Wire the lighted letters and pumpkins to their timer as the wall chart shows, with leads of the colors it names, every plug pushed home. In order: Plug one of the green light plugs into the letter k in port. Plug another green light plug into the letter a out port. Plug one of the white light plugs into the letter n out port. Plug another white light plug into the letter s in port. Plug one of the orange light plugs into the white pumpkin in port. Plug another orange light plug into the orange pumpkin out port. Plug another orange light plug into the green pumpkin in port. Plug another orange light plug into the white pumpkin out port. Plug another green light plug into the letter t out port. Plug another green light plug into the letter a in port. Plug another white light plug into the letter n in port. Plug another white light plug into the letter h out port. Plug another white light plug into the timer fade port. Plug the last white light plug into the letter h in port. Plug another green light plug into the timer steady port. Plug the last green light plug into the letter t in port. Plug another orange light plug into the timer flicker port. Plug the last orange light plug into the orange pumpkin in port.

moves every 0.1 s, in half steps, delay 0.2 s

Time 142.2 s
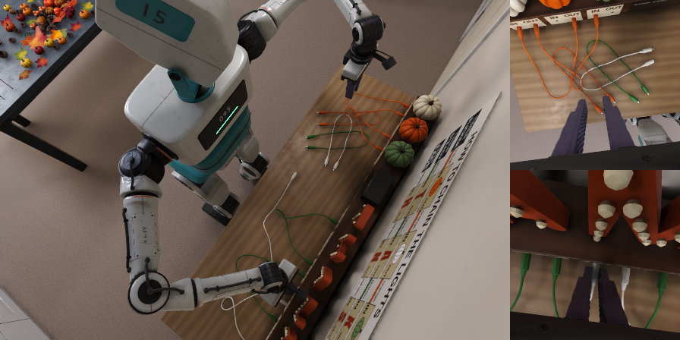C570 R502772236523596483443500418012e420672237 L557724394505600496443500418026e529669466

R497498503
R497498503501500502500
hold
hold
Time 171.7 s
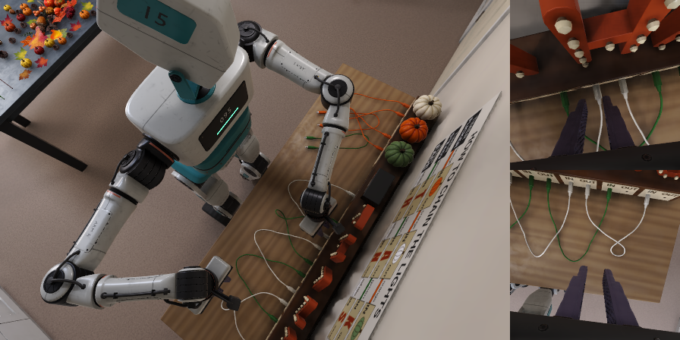C570 R453724241505600497443501418026e375668242 L531763285520596482434500425026e537678367

L497492579501572502500e537488597
Re498500501 L494496582500572500500
L494498582502572499500
L495496580502572499500
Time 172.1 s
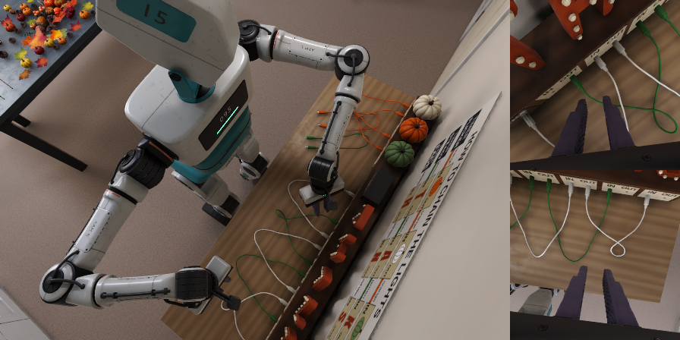C570 R453724241505600497443501418026e375668242 L530759304507596474404500472026e549673393

L494504582503572501500
L495502580500572500500
L495500580500572500500
L495500580502572499500
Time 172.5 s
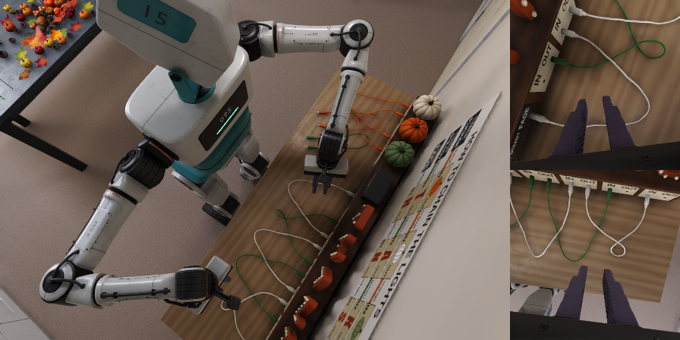C570 R453724241505600497443501418026e375667242 L529759322493596474404500526026e551674412

L495502580502572499500
L495506580502572499500
Re500500500 L495508580500572500500e492500545
L495512580500574500500
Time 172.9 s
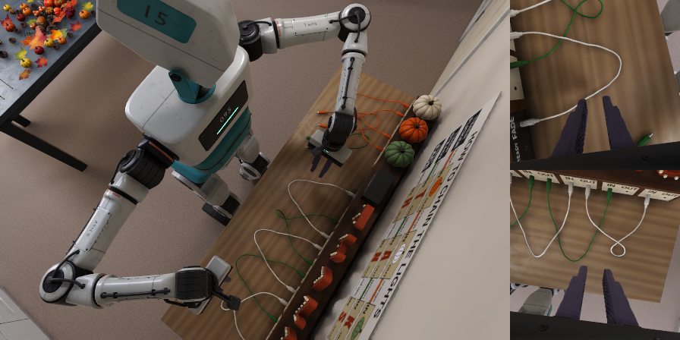C570 R453724241505600497443501418026e375667242 L529759337482596480426500568026e551675423

L495516580502572499500
L494520576502568499500
L496522569500564500500
L496520552500548500500
